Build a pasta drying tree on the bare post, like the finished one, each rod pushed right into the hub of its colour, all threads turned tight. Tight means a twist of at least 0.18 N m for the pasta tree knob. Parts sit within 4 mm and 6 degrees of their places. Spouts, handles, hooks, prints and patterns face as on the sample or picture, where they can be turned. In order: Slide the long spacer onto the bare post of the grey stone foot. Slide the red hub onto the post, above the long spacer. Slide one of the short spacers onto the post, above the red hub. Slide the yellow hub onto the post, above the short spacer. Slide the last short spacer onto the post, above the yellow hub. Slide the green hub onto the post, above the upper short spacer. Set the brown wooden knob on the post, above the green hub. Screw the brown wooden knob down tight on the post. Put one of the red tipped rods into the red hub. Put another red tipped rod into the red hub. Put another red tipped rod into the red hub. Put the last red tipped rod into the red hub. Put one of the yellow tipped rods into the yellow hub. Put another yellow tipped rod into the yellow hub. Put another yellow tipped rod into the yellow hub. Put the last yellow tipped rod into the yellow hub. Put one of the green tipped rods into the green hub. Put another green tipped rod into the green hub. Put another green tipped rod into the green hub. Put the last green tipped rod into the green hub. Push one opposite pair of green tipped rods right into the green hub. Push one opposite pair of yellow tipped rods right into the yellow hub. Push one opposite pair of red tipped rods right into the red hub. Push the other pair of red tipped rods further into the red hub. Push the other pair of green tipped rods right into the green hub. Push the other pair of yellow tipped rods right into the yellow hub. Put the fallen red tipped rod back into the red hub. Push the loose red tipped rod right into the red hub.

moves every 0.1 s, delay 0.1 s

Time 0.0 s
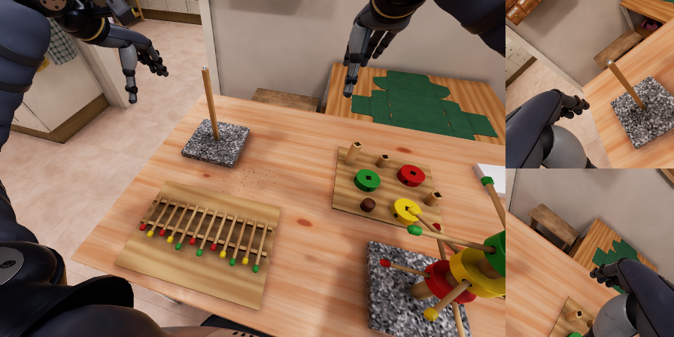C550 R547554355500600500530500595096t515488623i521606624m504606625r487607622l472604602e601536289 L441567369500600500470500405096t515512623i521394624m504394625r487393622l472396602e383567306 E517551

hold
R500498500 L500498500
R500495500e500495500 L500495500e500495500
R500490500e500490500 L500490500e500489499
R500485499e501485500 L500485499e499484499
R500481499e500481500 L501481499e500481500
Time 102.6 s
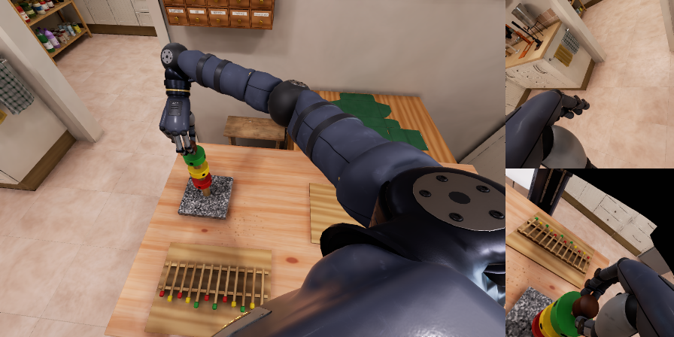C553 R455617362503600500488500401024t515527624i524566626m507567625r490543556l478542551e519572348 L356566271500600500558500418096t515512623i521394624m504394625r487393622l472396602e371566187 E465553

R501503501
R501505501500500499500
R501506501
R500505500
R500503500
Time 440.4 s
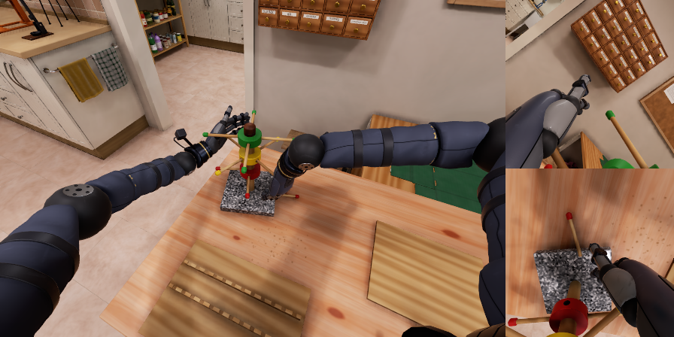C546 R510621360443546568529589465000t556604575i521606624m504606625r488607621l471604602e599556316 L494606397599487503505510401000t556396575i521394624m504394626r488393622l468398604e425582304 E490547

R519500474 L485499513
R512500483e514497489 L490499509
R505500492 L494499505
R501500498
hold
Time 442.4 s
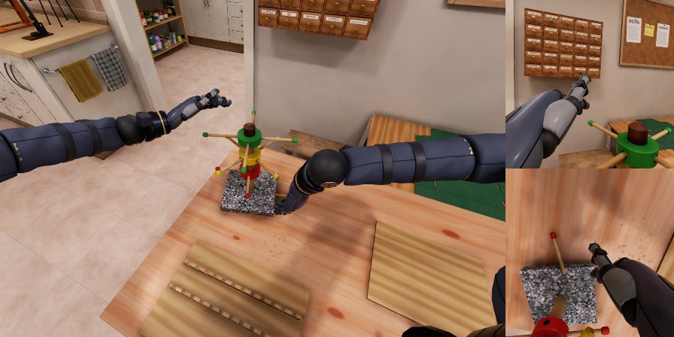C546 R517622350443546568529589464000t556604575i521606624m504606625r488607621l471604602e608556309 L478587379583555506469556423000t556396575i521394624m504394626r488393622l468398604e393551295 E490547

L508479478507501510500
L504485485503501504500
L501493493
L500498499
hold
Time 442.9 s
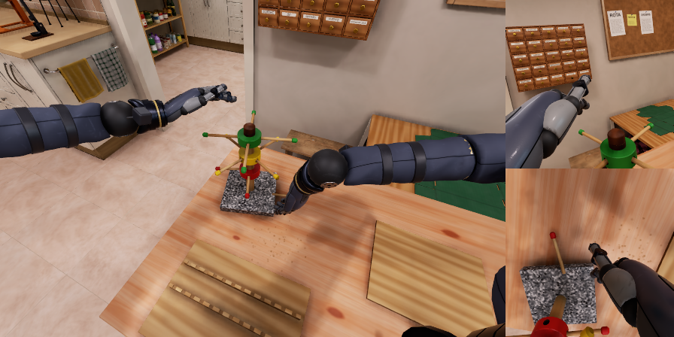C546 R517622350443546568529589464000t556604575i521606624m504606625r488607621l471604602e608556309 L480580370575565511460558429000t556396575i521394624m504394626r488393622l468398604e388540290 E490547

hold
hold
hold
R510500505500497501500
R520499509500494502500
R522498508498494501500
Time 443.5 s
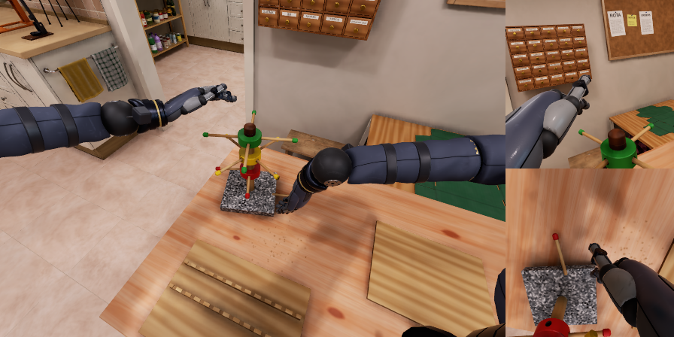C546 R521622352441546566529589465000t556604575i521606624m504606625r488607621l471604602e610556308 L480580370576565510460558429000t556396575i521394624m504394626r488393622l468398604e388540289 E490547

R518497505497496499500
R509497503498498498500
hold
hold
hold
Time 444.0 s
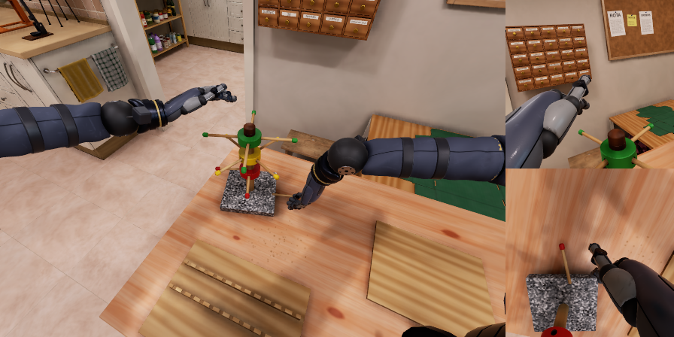C546 R526621353438548562532588464000t556604575i521606624m504606625r488607621l471604602e615554303 L480580370576565510460558429000t556396575i521394624m504394626r488393622l468398604e388540290 E490547

Rl500499501
Rt509491506i501500500r500498501
R500500500t519463526i502500500m501500500r500478501l501492504
Rt504428544i502500500r501446486l503465506
Rt463404543i502501500m502500501r502440460l507440487
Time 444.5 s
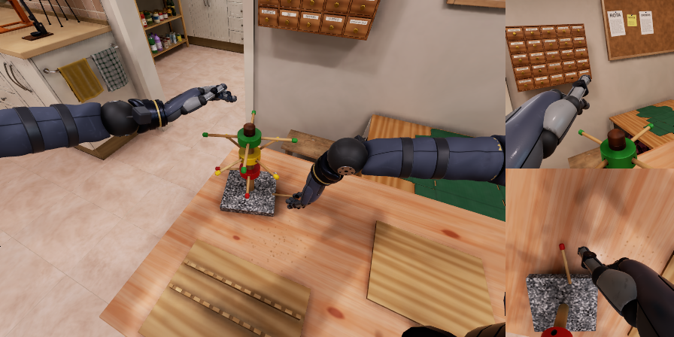C546 R526621353438548562532588464007t570583591i522605625m505606625r488593623l472599605e615554303 L480580370575565510460558429000t556396575i521394624m504394626r488393622l468398604e388540290 E490547

Rt445420524r502460447l506446458
Rt458452505m501500500r501486460l501472455
Rt483478497r501498483l504495472
Rt492492498r500500495l504501492
R501501501t494505500i500493501m500496500l502501496
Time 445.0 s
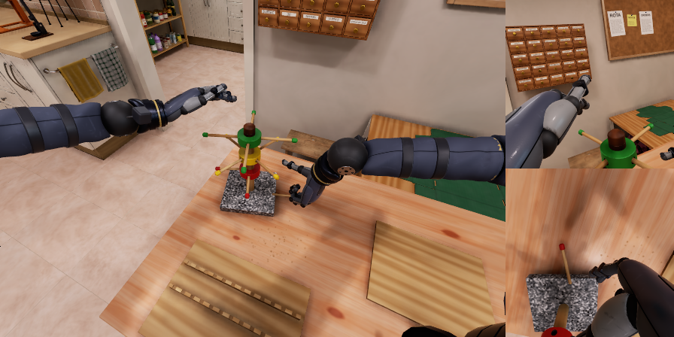C546 R526621354438548562532588464096t521491624i524606624m506606625r490540568l477538564e615554303 L480580370575565510460558429000t556396575i521394624m504394626r488393622l468398604e388540290 E490547

R505507505496502499500t495511501i500485501m500488500l501501497
R510514510490505499500t498514501i500486501m500488500
R517520516484508498500i500488500m500488500
R522524520479510497500t500506500i500488500m500488500
R521523521477511497500i500489500m500488500
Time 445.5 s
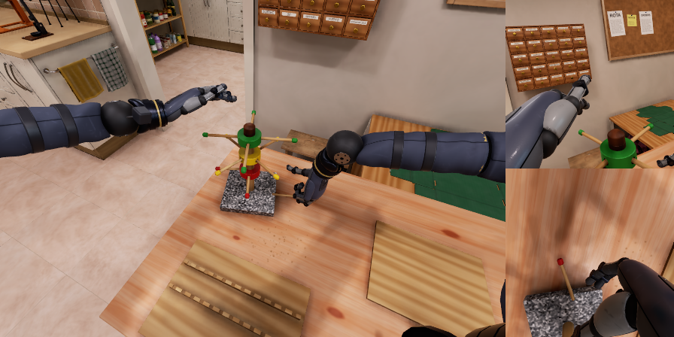C546 R532628359445561557530579446071t515503627i523588626m506591625r490540566l478539560e613555305 L480580370575565510460558429000t556396575i521394624m504394626r488393622l468398604e388540290 E490547

R517521519477511497500t500502498i500489500m500488500e480504518
R512520514477511496500t500509499i500488500m500488500e474505521
R506517512478512496500t500511500i500488500m500488500
R498516508478512496500t500512500i500487500m500488500
R492515504478512496500t500512500i500494500m500488500
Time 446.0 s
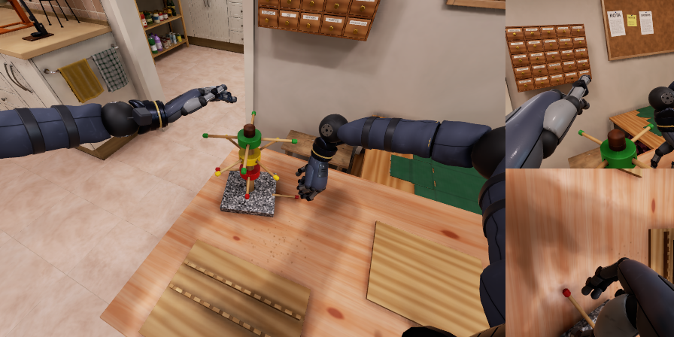C546 R540641366459584535518545413042t515513624i524569626m506572625r490540566l478539560e601559315 L480580370575565510460558429000t556396575i521394624m504394626r488393622l468398604e388541290 E490547

R484513500480511496500t500511500i500494500m500495500
R479511497483510497500t500511500i500496500m500495500
R483509497490506498500t500511500m500496500
R491507498t500503499i500496499m500497499r500500499
R497504499t501511496i499493497m500492497r500500497l500500498
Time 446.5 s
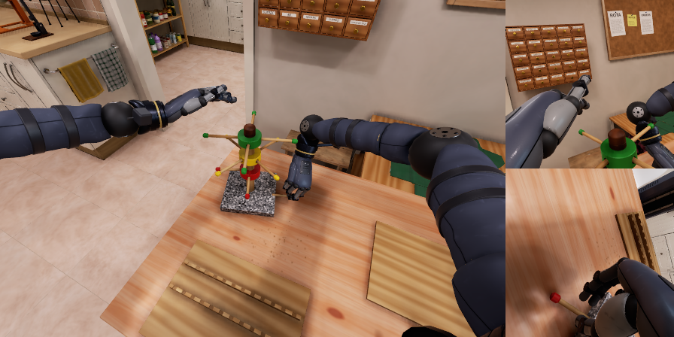C546 R532647365468594514505517402018t515528624i524561626m506562625r490540566l478539560e583567323 L480580370575565510460558429000t556396575i521394624m504394626r488393622l468398604e388541290 E490547

Rt500501500i500499500m500499500r500500499l501500500
Rt501510498i499497499m500496499r500500499l501500499
Rt501516495i499494498m500494497r500501497l501500497
Rt499499501i501503501m500503501r500500501l500500501
R499501500i501506502
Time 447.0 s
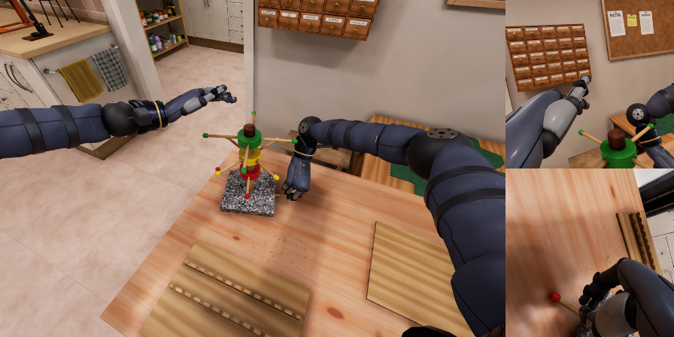C546 R531649365468594514505517402000t516541621i523554624m506555623r490540564l479539558e582567324 L480580370575565510460558429000t556396575i521394624m504394626r488393622l468398604e388541290 E490547

R498504501r500500502l500500502
R496507501500501499500r500500501
R495508501
R495508502
R496507501
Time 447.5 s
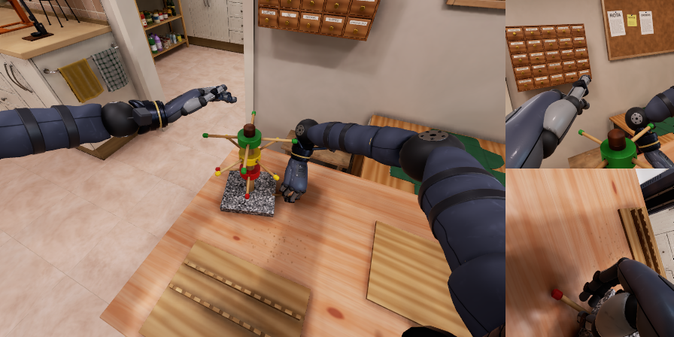C546 R530652365469594515504517401011t515534624i524560626m506560625r490540566l479539560e580569324 L480580370575565510460558429000t556396575i521394624m504394626r488393622l468398604e388541290 E490547

R498506500
R500504501
hold
R499500500
hold
hold
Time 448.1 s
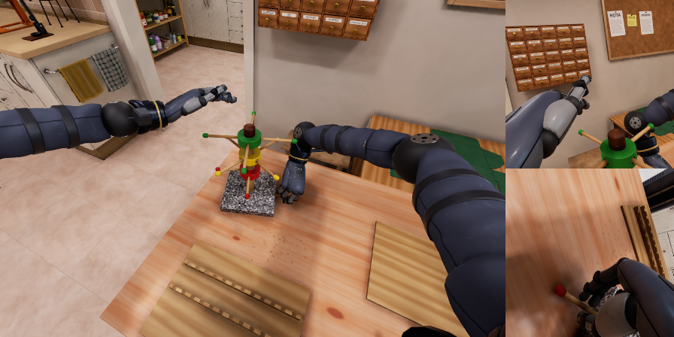C546 R529654366469594515504517402011t515534624i524560626m506560625r490540566l479539560e577571325 L480580370575565510460558429000t556396575i521394624m504394626r488393622l468398604e388541290 E490547

R500500499500500499500t500503500i500495500m500496500
R501500499500500498500t500504500i500494500m500495500
Rt500504500i500494500m500495500
Rt500504500i500494499m500495500
Rt501501499i500498499m500499499
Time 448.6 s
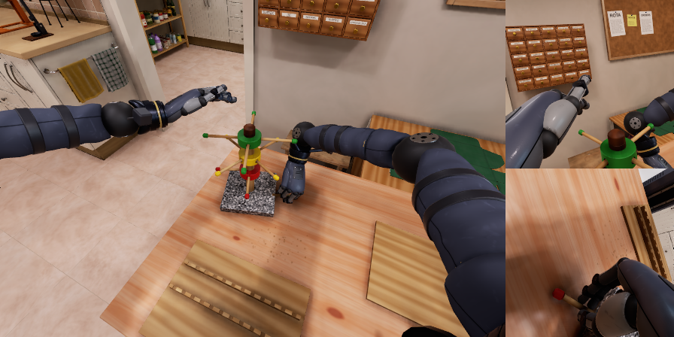C546 R529654366470594515504517402005t515536624i524555626m506556626r490540566l479539560e577571325 L480580370575565510460558429000t556396575i521394624m504394626r488393622l468398604e388541290 E490547

Rt501506498i499497498m500498498r500500499l500500499
Rt501511496i499496498m500497497r500500497l500500497
Rt501511496m500496498l501500497
R500498499t501510497r500500497
R502495499i499495498r500500497l501501498
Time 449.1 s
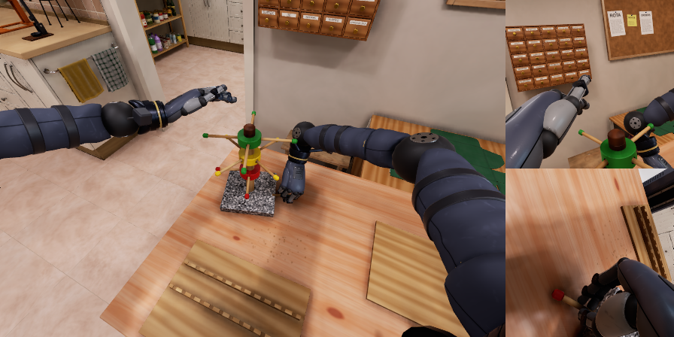C546 R529654366470594515504517402002t515538623i524554625m507555624r490540563l479539557e577571325 L480580370575565510460558429000t556396575i521394624m504394626r488393622l468398604e388541290 E490547

R503491498t501504499i499497499m500498500l501500498
R504489498r500500497l500500498
R504488499t501502500i499498500m500499500r500501498l500500498
R504489499t500497502i500499501m500499501r500500506l500499505
R503492498t500499502i500498501m500497501
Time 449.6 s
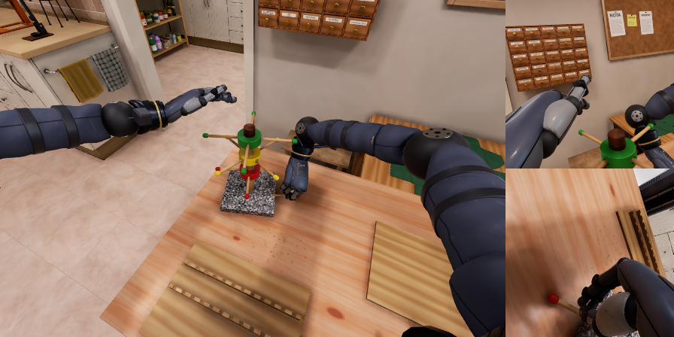C546 R531649365470594515504517402000t515542623i523552625m506553624r490540560l479540554e581568324 L480580370575565510460558429000t556396575i521394624m504394626r488393622l468398604e388541290 E490547

R502495499t500501501m500498501
R501497500t500501500m500499500
Rt501507498i499496498m499496498r500501499l500501499
Rt501510497i499495498m499495498r500500497l500500497
Rt501508497i499496498l501500497
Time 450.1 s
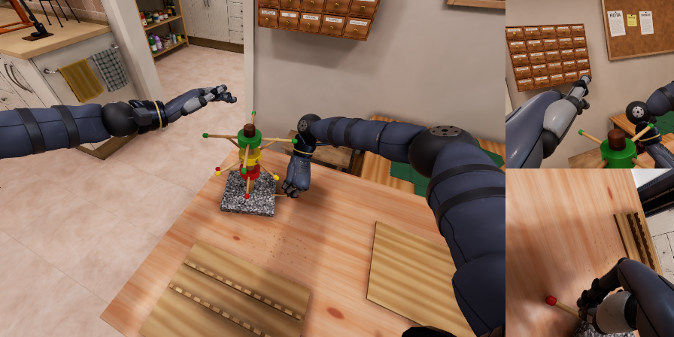C546 R531647365470594515504517402000t515541624i523550626m506551625r490540566l479539560e582566324 L480580370575565510460558429000t556396575i521394624m504394626r488393622l468398604e388541290 E490547

Rt500504499i500498499m500498499r500500498l501500498
R499502502500497501500t500500499i500501500m500501500l501501500
R498504503500494502500t500495500i501506500m500507500r500500502l500500501
R498503502499495502500t500492500i501510501m500510500l500500502
Ri500508500
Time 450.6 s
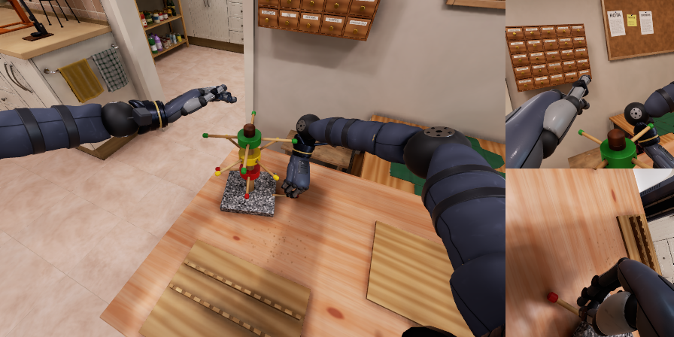C546 R531648365468594513509517402000t515540624i524553625m506554625r490540564l479539558e581567324 L480580370575565510460558429000t556396575i521394624m504394626r488393622l468398604e388541290 E490547

R501500500500500500500r500500501l500500502
R501500499
hold
hold
R499502501
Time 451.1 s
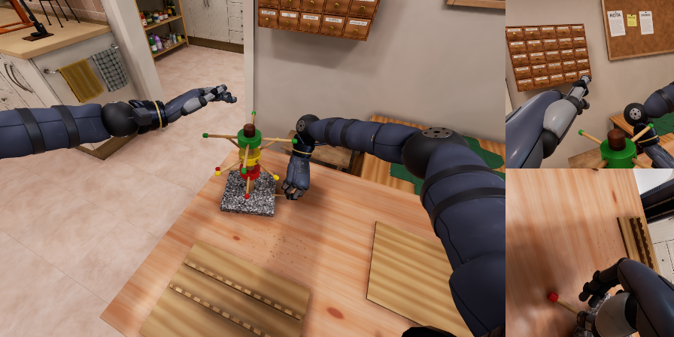C546 R531648365467594512510516402011t515534624i524560625m506560625r490540566l479539560e580567324 L480580370575565510460558429000t556396575i521394624m504394626r488393622l468398604e388541290 E490547

R498504501
R497507500
R497509501
R497509501501500499500
R497508501
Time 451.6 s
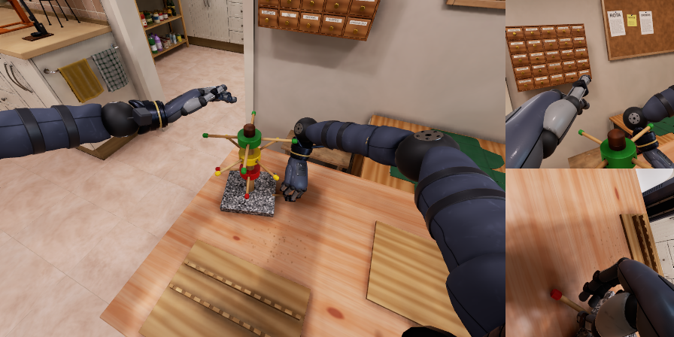C546 R530651366468594512510516402011t515534624i524560625m506560625r490540566l479539560e578569325 L480580370575565510460558429000t556396575i521394624m504394626r488393622l468398604e388541290 E490547

R498507501500500500500
R499504501
R499502500
hold
hold
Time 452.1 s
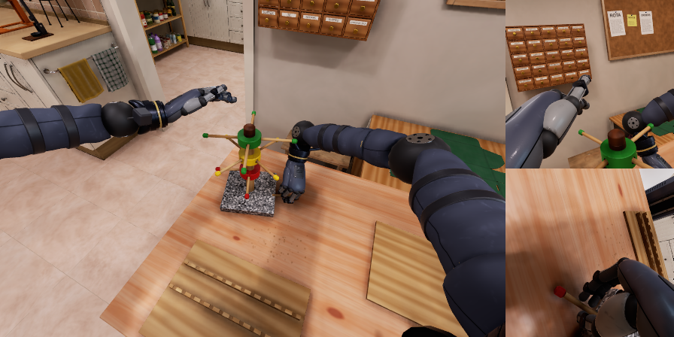C546 R529654366468594512510516402011t515534624i524560625m506560625r490540566l479539560e576571325 L480580370575565510460558429000t556396575i521394624m504394626r488393622l468398604e388541290 E490547

hold
R500499500500500499500t500504500i500495500m500495500
R500499500501500498500
Rt500504500i500494500m500495500
Rt500504500i500494500m500495500
Rt500501500i499499500m500499500
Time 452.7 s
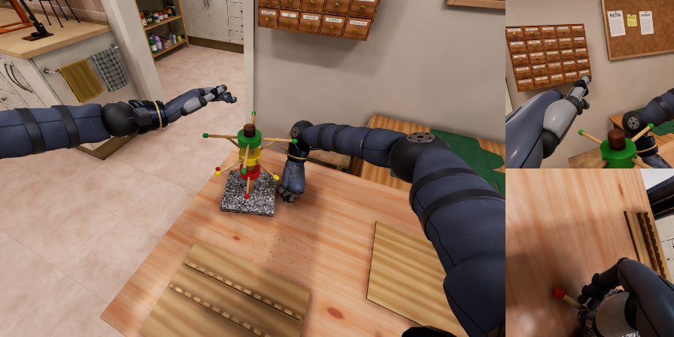C546 R529654366470594513510517402004t515536625i524555626m506556626r490540566l479539560e576571325 L480580370575565510460558429000t556396575i521394624m504394626r488393622l468398604e388541290 E490547

Rt500505498i499498498m500498498l500500499
Rt501508497i499498498m500498498r500500498l500500498
R500500500r500500497l500500497
R501498499t501507498i499496499m500497499
R502495499r500500497l501500497
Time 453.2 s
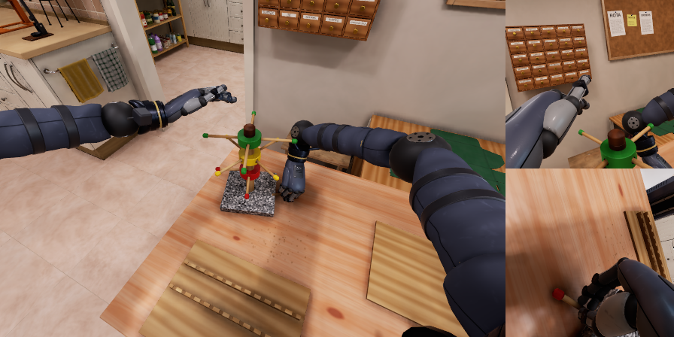C546 R529653366470594513510517402000t515539624i524554625m506554625r491540563l479539557e576571325 L480580370575565510460558429000t556396575i521394624m504394626r488393622l468398604e388541290 E490547

R503491499t500504499m500497499l501501498
R503489499t500503499r500501498
R504488498t500505498i499497499m500498499r499501498l500501498
R504488498t501506498r499501498
R503491499t501506498i499497499m500498499r500501497l500500498
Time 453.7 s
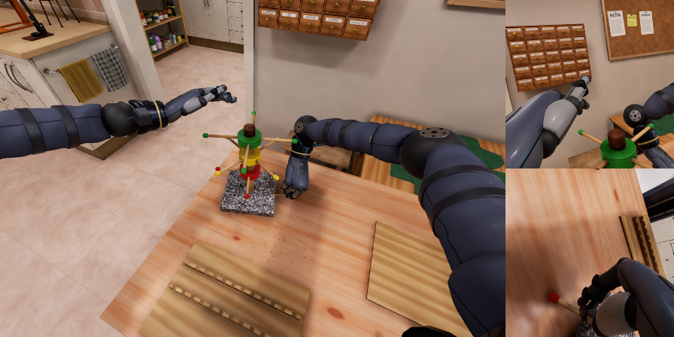C546 R531648365470594513510517402000t515543623i523552625m506552624r490541560l479540554e579568325 L480580370576565510460558429000t556396575i521394624m504394626r488393622l468398604e388541290 E490547

R502495500l500501498
Rr500501498
R500499500i500496499r499501498l500501498
Rt500499501i500499500m500501501
Rr500500501l500500501
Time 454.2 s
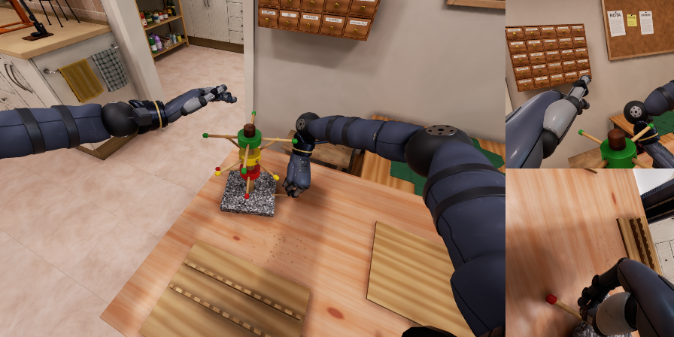C546 R532646365470594513510517402000t515543623i523552625m506552624r490542557l478541551e581566324 L480580370575565510460558429000t556396575i521394624m504394626r488393622l468398604e388541290 E490547

hold
Rt500498500i500502500m500502500r500500503
Rt500495500i501506500m500505500r500500504l501497503
Rt500492500i501508500m500508500r500499507l500499503
Rt500493501l500499503
Rr500498504l500500502
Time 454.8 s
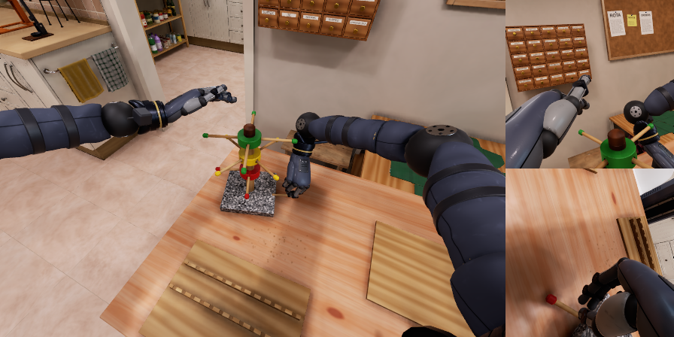C546 R532646365470594513510517402005t515537624i524557625m506557625r490541562l478539555e581566324 L480580370575565510460558429000t556396575i521394624m504394626r488393622l468398604e388541290 E490547

Ri500502500r500500502
Rr500500501l500500502
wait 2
R499502500l501500501
R498505500499499500500l501500501
R498507501498498499500
